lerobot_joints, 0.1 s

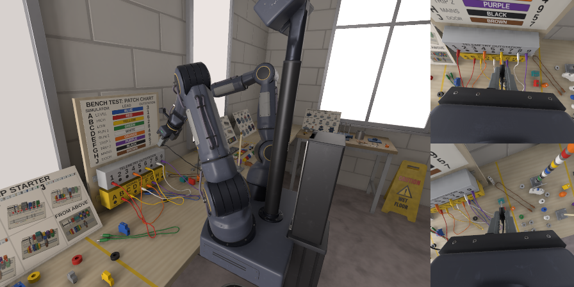R joints -28 14 -29 97 -25 47 24, 521 -278 372, 42 -10 -90, -24 -97 0, 11. L joints -43 37 -6 93 -54 41 69, 548 -42 340, 62 -2 -78, -4 -100 0, 11. Torso joints 583. Base. Camera -167 678 679, 47 -82 -32, -86 -51 4
{"right_j1.pos": -28.4, "right_j2.pos": 13.8, "right_j3.pos": -29.2, "right_j4.pos": 97.1, "right_j5.pos": -24.6, "right_j6.pos": 47.4, "right_j7.pos": 24.1, "right_grip.pos": 10, "left_j1.pos": -43.2, "left_j2.pos": 37.3, "left_j3.pos": -6.3, "left_j4.pos": 92.5, "left_j5.pos": -54.3, "left_j6.pos": 40.7, "left_j7.pos": 69.3, "left_grip.pos": 10, "t1.pos": 582.7, "forward.pos": 0.0, "left.pos": 0.0, "turn_left.pos": 0.0}

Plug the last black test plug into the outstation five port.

{"right_j1.pos": -18.5, "right_j2.pos": 15.2, "right_j3.pos": -26.1, "right_j4.pos": 91.8, "right_j5.pos": -16.1, "right_j6.pos": 44.1, "right_j7.pos": 4.8, "right_grip.pos": 0, "left_j1.pos": -46.4, "left_j2.pos": 44.8, "left_j3.pos": -9.2, "left_j4.pos": 88.8, "left_j5.pos": -57.9, "left_j6.pos": 38.2, "left_j7.pos": 76.8, "left_grip.pos": 0, "t1.pos": 582.6, "forward.pos": 0.2, "left.pos": 0.0, "turn_left.pos": 0.0}
